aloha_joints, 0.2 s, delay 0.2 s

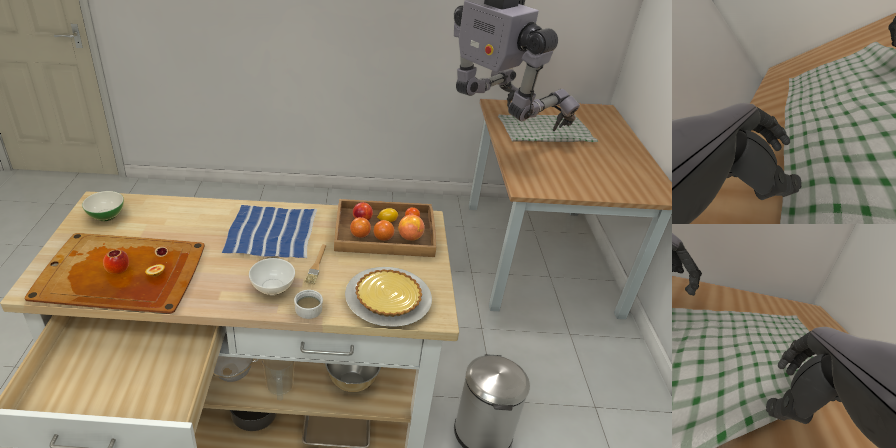R joints 0 -9 93 18 -59 -18, 475 -125 79, -2 28 -96, 96 27 5, 44, tips 15 17 125, 23 76 125, 5 76 125, -11 40 66, -27 38 59. L joints 0 -7 94 9 -57 -14, 482 172 79, 1 -15 -99, -98 20 -4, 44, tips 15 -17 125, 23 -76 125, 5 -77 125, -11 -40 66, -27 -38 60. Torso joints 574. Base. Camera -2126 -1744 1452, 48 66 -58, 82 -57 2
[-0.002, -0.130, 1.632, 0.163, -0.988, -0.242, 0.46, 0.015, -0.017, 0.125, 0.023, -0.076, 0.125, 0.005, -0.077, 0.125, -0.011, -0.040, 0.066, -0.027, -0.038, 0.060, 0.007, -0.161, 1.624, 0.311, -1.035, -0.319, 0.46, 0.015, 0.017, 0.125, 0.023, 0.076, 0.125, 0.005, 0.076, 0.125, -0.011, 0.040, 0.066, -0.027, 0.038, 0.059, 0.574, 0.000, 0.000, 0.000]

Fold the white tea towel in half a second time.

[-0.003, -0.125, 1.634, 0.169, -0.988, -0.242, 0.46, 0.015, -0.018, 0.125, 0.023, -0.077, 0.125, 0.005, -0.076, 0.125, -0.012, -0.040, 0.066, -0.027, -0.037, 0.059, 0.008, -0.166, 1.622, 0.305, -1.034, -0.320, 0.46, 0.015, 0.017, 0.124, 0.023, 0.077, 0.125, 0.005, 0.076, 0.126, -0.011, 0.040, 0.066, -0.027, 0.037, 0.060, 0.574, -0.047, 0.117, -0.206]
